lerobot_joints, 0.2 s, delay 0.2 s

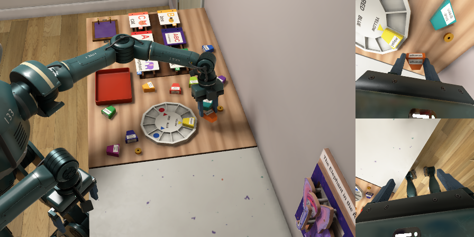R joints 104 14 -84 93 -76 98 -100, 417 2 227, 0 0 -100, 0 -100 0, 110. L joints 82 80 -87 58 -79 79 -56, 426 641 77, 16 -11 -98, 54 84 0, 46. Torso joints 319. Base. Camera 948 -281 1173, -40 55 -73, 81 58 0
{"right_j1.pos": 103.7, "right_j2.pos": 14.3, "right_j3.pos": -84.5, "right_j4.pos": 92.6, "right_j5.pos": -76.2, "right_j6.pos": 98.1, "right_j7.pos": -99.9, "right_grip.pos": 100, "left_j1.pos": 82.0, "left_j2.pos": 80.0, "left_j3.pos": -86.8, "left_j4.pos": 57.6, "left_j5.pos": -79.0, "left_j6.pos": 79.1, "left_j7.pos": -56.3, "left_grip.pos": 42, "t1.pos": 318.7, "forward.pos": 0.0, "left.pos": 0.0, "turn_left.pos": 0.0}

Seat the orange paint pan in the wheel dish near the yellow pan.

{"right_j1.pos": 103.7, "right_j2.pos": 14.3, "right_j3.pos": -84.5, "right_j4.pos": 92.7, "right_j5.pos": -76.2, "right_j6.pos": 98.1, "right_j7.pos": -99.9, "right_grip.pos": 100, "left_j1.pos": 79.3, "left_j2.pos": 86.4, "left_j3.pos": -85.0, "left_j4.pos": 60.7, "left_j5.pos": -76.2, "left_j6.pos": 87.7, "left_j7.pos": -100.6, "left_grip.pos": 39, "t1.pos": 318.8, "forward.pos": -0.2, "left.pos": -0.1, "turn_left.pos": 0.0}
